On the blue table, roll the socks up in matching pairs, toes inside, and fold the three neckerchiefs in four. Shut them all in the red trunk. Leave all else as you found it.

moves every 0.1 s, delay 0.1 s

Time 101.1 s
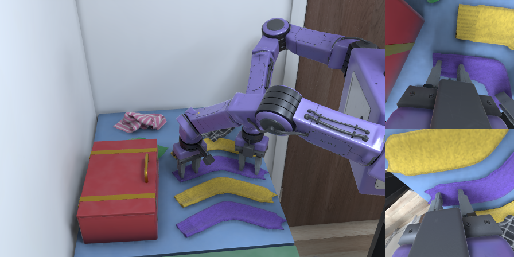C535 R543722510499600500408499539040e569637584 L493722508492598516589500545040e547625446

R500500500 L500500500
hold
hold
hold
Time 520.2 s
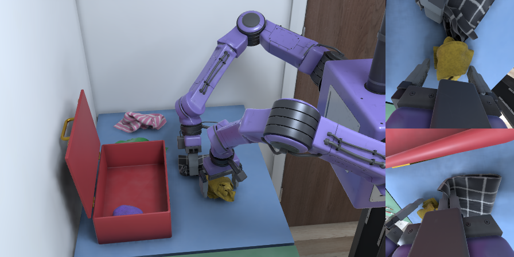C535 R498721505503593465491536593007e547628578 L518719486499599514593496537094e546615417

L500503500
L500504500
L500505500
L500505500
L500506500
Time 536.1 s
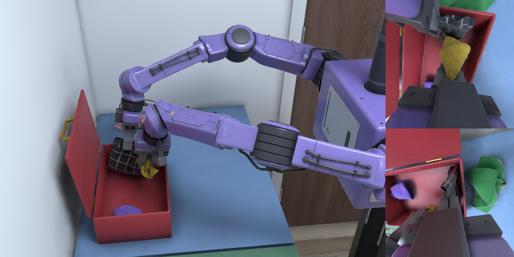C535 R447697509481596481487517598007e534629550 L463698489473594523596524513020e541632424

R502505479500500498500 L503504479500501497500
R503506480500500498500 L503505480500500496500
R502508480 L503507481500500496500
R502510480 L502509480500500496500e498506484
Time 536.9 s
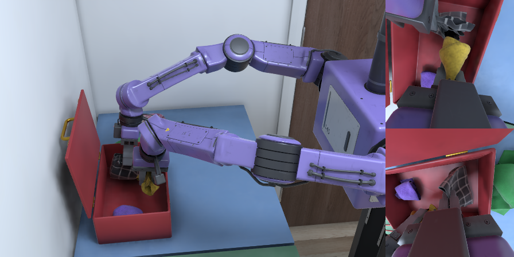C535 R448703495485597481487517598007e532634539 L464704476481595524598516513020e540633413

R500513486498500500500 L500512486500502496500
R499513492 L499513491
R499514497498500500500 L498513497500502497500
R498513500 L498513500
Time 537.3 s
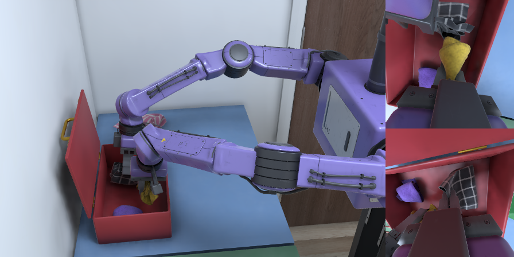C535 R448707491485597479487519597007e531637536 L464708471485596524599513511020e540636412

R499513503 L497512504500501497500
R499512506 L497511506500500497500
R499511509 L497510509499500497500
R499511511 L498509510499500497500
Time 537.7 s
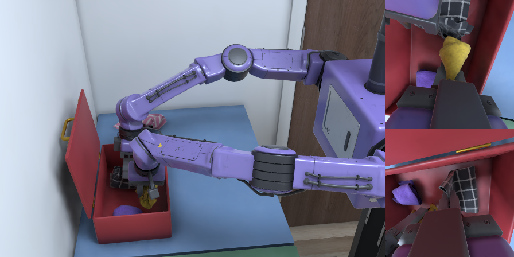C535 R447711492485596478487520597007e531639536 L463711472489596524599509510020e539641417

L499506508
R500504505 L499503505
hold
L500500500
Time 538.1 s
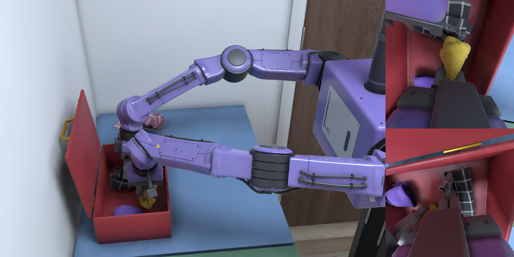C535 R447714495485596478487520597007e531640538 L462713475491597523599507510020e539644422

hold
R500500500
hold
L500500498
L501501494499500500500
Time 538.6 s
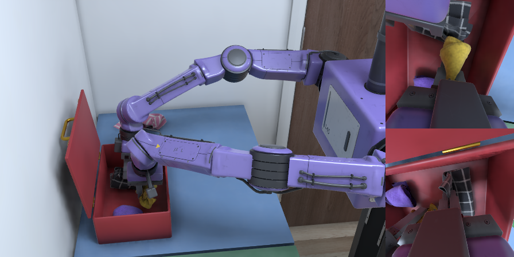C535 R447714495485596478487520597007e531640538 L463714475491597523599507510020e539644421

L501502493498500500509
L500501494
L498500497498500500512
L498500499498500501500
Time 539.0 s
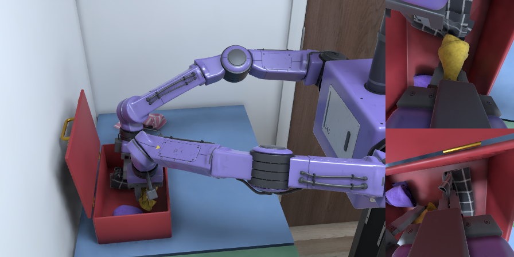C535 R447714494485596478487520597007e531640537 L462714473491597522599507510040e539644421

L498500500498500501510
L498500500
L497499499499500501512
L497500499
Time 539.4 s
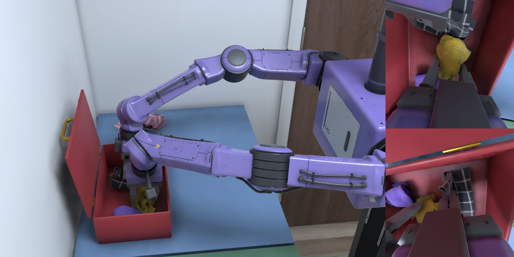C535 R447714494485596478487520597007e531640537 L462714473490597520599508510062e540644422

L497500499499500501512
L497500500499499501500
L497499500499499501512
L497499500499500501500
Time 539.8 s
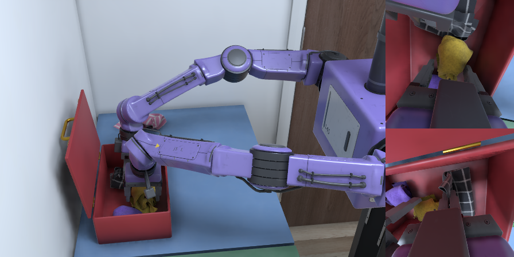C535 R447714494485596478487520597007e531640537 L461714473489598519599510510086e540645423

L498499500499500501500
L499500500
hold
hold
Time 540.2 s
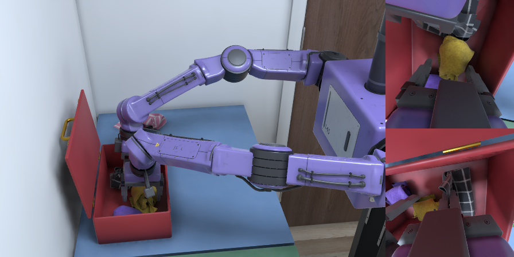C535 R447714494485596478487520597007e531640537 L460714473488598518599510510086e540645424

hold
L499488498
L499476496
L498466494
L499463493500500500497
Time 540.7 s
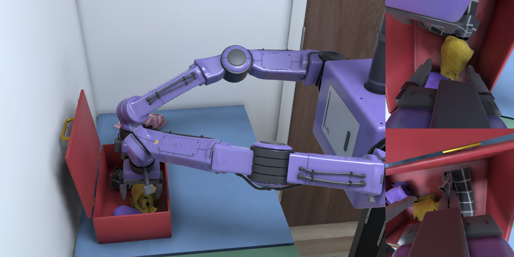C535 R447714495485596478487520597007e531640537 L460708472488598518599511510086e540642423

L501464491500500500497
L503465489
L504465487
L505465487500500500497e502479481
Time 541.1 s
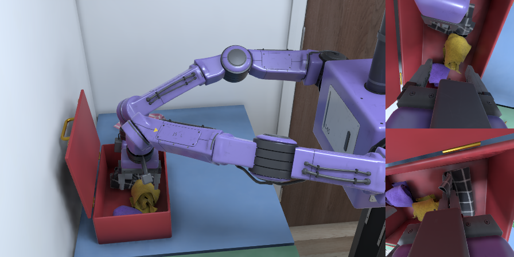C535 R447714495485596478487520597007e531640537 L460697469488598518599511510083e540634418

L505465487e503481482
L506467487500500500495
L509471485
L513475484500500500495
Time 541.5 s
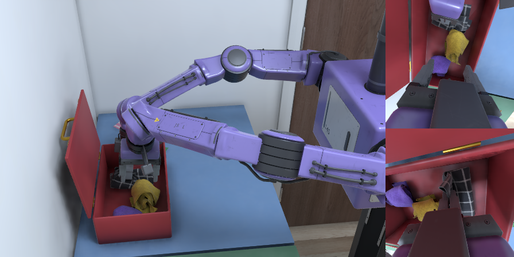C535 R447714495485596478487520597007e531640538 L462686465487598518599511510075e541628412

L516478482
L517480483
L513486488
hold
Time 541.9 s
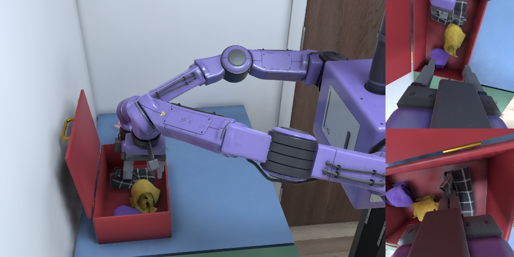C535 R447714494485596478487520597007e531640538 L467680459487597518599511510070e544621404

hold
L501500499
hold
hold
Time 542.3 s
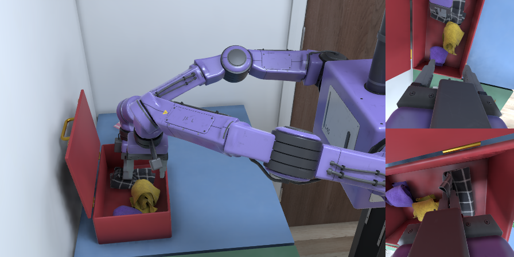C535 R447714495485596478487520597007e531640538 L467679459487598518599511510070e544620403

hold
R500499498503500501500 L507495491500500500495
R499499496505501501500 L514490482500500500490
R499498494508501502500 L520486474
